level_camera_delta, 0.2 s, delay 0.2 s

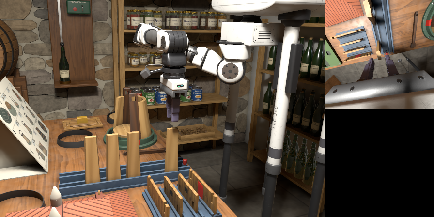R 35 283 871, 0 100 1, -32 -1 95, 32. Base. Camera 502, 0 29 96, 100 -2 0

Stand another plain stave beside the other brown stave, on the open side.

R502508498499501500500 B500500500
